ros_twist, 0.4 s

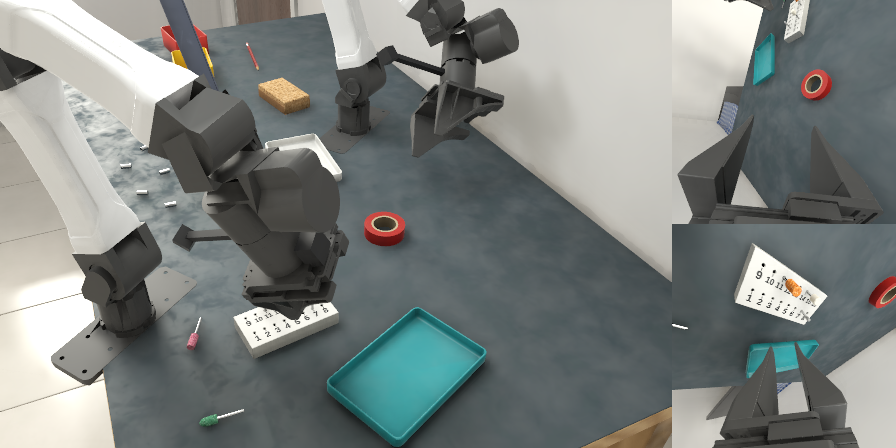R 279 -231 81, 32 35 -88, -26 93 28, 28. L 282 132 119, 32 -79 -52, -54 30 -79, 75. Camera 575 -634 578, -41 68 -61, 86 51 0

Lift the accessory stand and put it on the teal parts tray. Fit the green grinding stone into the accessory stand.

right_twist: {linear: {x: 0.022, y: -0.058, z: 0.001}, angular: {x: 0.18, y: 0.40, z: -1.02}}
right_gripper: {position: 0.028}
left_twist: {linear: {x: -0.005, y: -0.126, z: -0.013}, angular: {x: 0.39, y: -0.63, z: -0.93}}
left_gripper: {position: 0.075}
